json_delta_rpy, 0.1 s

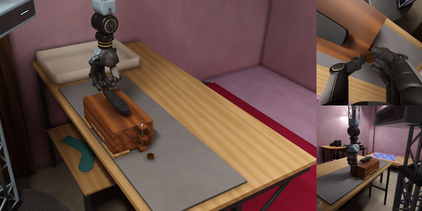R 395 336 150, -3 0 -100, -93 37 3, 22, tips 0 -21 175, 30 13 176, 0 24 178, -30 15 176. Camera 889 -1024 891, -16 85 -51, 98 20 2

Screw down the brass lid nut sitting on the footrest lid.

{"arm": {"position": {"x": -0.2, "y": -0.5, "z": -0.1}, "rotation": {"roll": -0.2, "pitch": 0.0, "yaw": -12.5}, "grip": 0.05, "middle": {"middle_x": 0.0, "middle_y": -1.0, "middle_z": 0.0}}}
